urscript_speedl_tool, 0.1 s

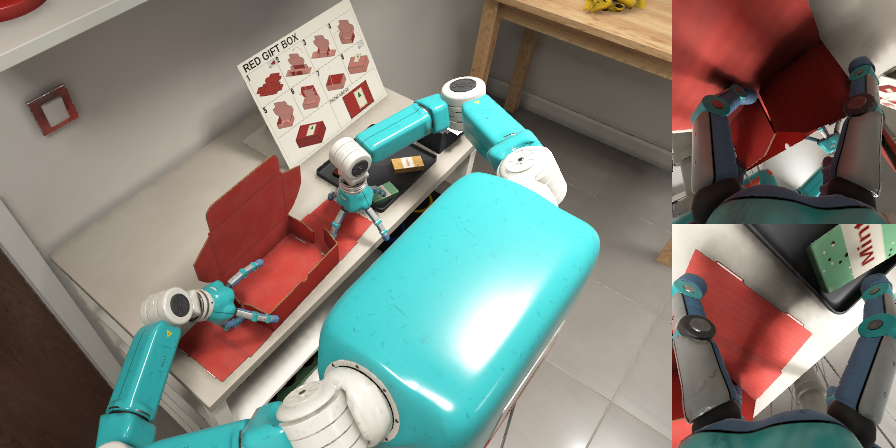R 33 997 855, 9 99 8, 71 -1 -71, 126, tips 0 -90 112, 90 0 112, 0 90 112, -88 0 113. L -205 976 619, 51 68 53, -77 10 63, 126, tips 0 83 118, 46 0 122, 0 -84 117, -84 0 117. Base. Camera 1901, -1 76 64, 100 2 0

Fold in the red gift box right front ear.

speedl(in_tool([-0.122, -0.025, -0.015, 0.01, 0.05, -0.25]), a=5) # right
rq_move(0) # right
set_thumb([0.000, 0.000, 0.000]) # right
set_index([0.000, 0.000, 0.000]) # right
set_middle([0.000, 0.000, 0.000]) # right
set_ring([0.000, 0.000, 0.000]) # right
speedl(in_tool([0.000, 0.000, 0.000, 0.00, 0.00, 0.00]), a=5) # left
rq_move(0) # left
set_thumb([0.000, 0.000, 0.000]) # left
set_index([0.000, 0.000, 0.000]) # left
set_middle([0.000, 0.000, 0.000]) # left
set_ring([0.000, 0.000, 0.000]) # left
set_base([0.000, 0.000, 0.00])
